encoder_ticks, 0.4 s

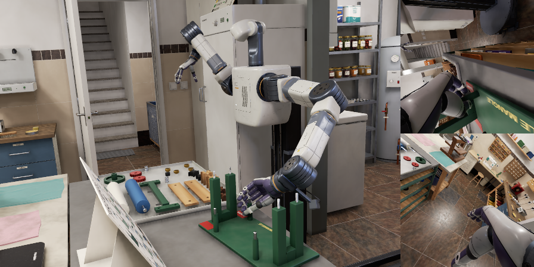R joints 148 15 74 104 68 95 57, 200 -596 378, -1 0 -100, 100 0 -1, 96, tips 15 -12 123, 21 106 124, 4 106 125, -13 107 122, -28 104 102. L joints 84 86 -121 61 -14 75 -12, 441 583 38, 75 -24 -61, 42 89 16, 0, tips 14 -41 123, 20 -52 125, 4 -43 121, -12 -47 122, -28 -49 110. Torso joints 746. Base. Camera 913 1489 501, -34 -92 -20, -93 36 -6
3731,2224,2885,3230,2821,3128,2694,96,15,-12,123,21,106,124,4,106,125,-13,107,122,-28,104,102,3005,3023,672,2741,1894,2904,1911,0,14,-41,123,20,-52,125,4,-43,121,-12,-47,122,-28,-49,110,746,0,0,2048

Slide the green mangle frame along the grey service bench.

3731,2224,2885,3230,2821,3128,2694,96,15,-12,123,21,106,124,4,106,125,-13,107,122,-28,104,102,2997,3071,673,2745,1860,2954,1873,0,21,-78,101,20,-32,114,5,-39,119,-12,-47,122,-28,-49,110,746,0,0,2048
